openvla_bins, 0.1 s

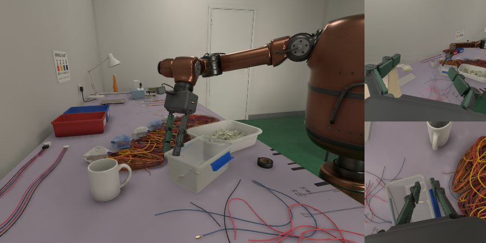R -33 84 654, -19 98 -9, -77 -9 64, 33. L 506 -176 208, -97 2 24, 24 11 96, 138. Camera 373, -1 -96 -29

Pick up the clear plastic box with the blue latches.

128 128 128 128 128 128 0 128 128 128 128 128 128 255
